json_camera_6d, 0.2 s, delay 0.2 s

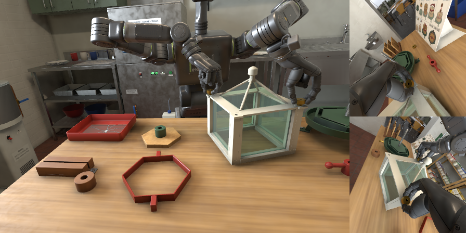R 130 -99 754, 7 91 40, 82 17 -55, 18, tips 14 30 124, 25 63 125, 6 63 125, -10 40 61, -21 40 55. L 370 -51 601, 7 92 40, -100 5 6, 18, tips 16 -31 124, 24 -64 125, 6 -64 125, -10 -40 61, -21 -40 55. Base. Camera 399, -7 -92 -39
{"right": {"position": [0.130, -0.099, 0.754], "rotation": [0.569, -0.364, 0.737, 0.819, 0.175, -0.546], "gripper": 0.018, "thumb": [0.014, 0.030, 0.124], "index": [0.025, 0.063, 0.125], "middle": [0.006, 0.063, 0.125], "ring": [-0.010, 0.040, 0.061], "little": [-0.021, 0.040, 0.055]}, "left": {"position": [0.370, -0.051, 0.601], "rotation": [-0.034, 0.398, -0.917, -0.997, 0.049, 0.058], "gripper": 0.018, "thumb": [0.016, -0.031, 0.124], "index": [0.024, -0.064, 0.125], "middle": [0.006, -0.064, 0.125], "ring": [-0.010, -0.040, 0.061], "little": [-0.021, -0.040, 0.055]}, "base": [0.000, 0.000, 0.000]}

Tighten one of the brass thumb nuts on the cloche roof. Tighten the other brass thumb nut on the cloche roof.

{"right": {"position": [0.131, -0.099, 0.755], "rotation": [0.894, -0.230, 0.385, 0.444, 0.327, -0.834], "gripper": 0.003, "thumb": [0.018, 0.057, 0.114], "index": [0.022, 0.049, 0.121], "middle": [0.005, 0.053, 0.120], "ring": [-0.010, 0.041, 0.058], "little": [-0.021, 0.040, 0.053]}, "left": {"position": [0.371, -0.050, 0.600], "rotation": [-0.614, 0.347, -0.709, -0.787, -0.198, 0.585], "gripper": 0.003, "thumb": [0.018, -0.055, 0.115], "index": [0.022, -0.052, 0.121], "middle": [0.005, -0.052, 0.120], "ring": [-0.010, -0.041, 0.057], "little": [-0.021, -0.040, 0.052]}, "base": [0.000, 0.000, 0.000]}
